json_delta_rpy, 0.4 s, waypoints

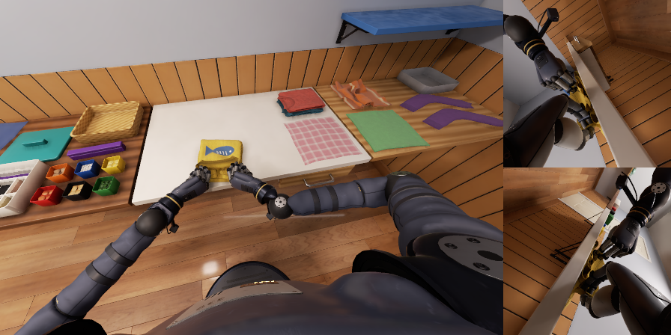R 499 -46 838, 99 -6 -12, 6 100 0, 1, tips 16 42 122, 23 58 125, 6 58 125, -10 43 56, -22 42 51. L 509 103 838, 99 -7 -12, 7 100 0, 1, tips 16 -41 123, 23 -58 125, 7 -57 125, -10 -43 56, -22 -41 51. Base. Head -11 53. Camera 122 -15 1332, 59 -12 -80, -20 -98 0

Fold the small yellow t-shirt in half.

{"right": {"position": {"x": -10.6, "y": -0.8, "z": 0.3}, "rotation": {"roll": -0.1, "pitch": -2.8, "yaw": 1.3}, "grip": 0.00, "thumb": {"thumb_x": 1.6, "thumb_y": 14.3, "thumb_z": -6.2}, "index": {"index_x": -1.8, "index_y": -10.3, "index_z": -4.0}, "middle": {"middle_x": -0.1, "middle_y": -7.8, "middle_z": -3.5}, "ring": {"ring_x": -0.2, "ring_y": 0.3, "ring_z": -0.1}, "little": {"little_x": 0.4, "little_y": 0.0, "little_z": 0.0}}, "left": {"position": {"x": -13.8, "y": 0.0, "z": 1.1}, "rotation": {"roll": -0.2, "pitch": -2.7, "yaw": 1.5}, "grip": 0.00, "thumb": {"thumb_x": 1.0, "thumb_y": -15.4, "thumb_z": -6.4}, "index": {"index_x": -1.4, "index_y": 8.9, "index_z": -3.0}, "middle": {"middle_x": -1.1, "middle_y": 8.7, "middle_z": -4.4}, "ring": {"ring_x": -0.1, "ring_y": -0.3, "ring_z": -0.3}, "little": {"little_x": 0.7, "little_y": 0.8, "little_z": 0.3}}, "base": {"forward": -0.1, "left": 0.0, "turn_left": 0.0}}
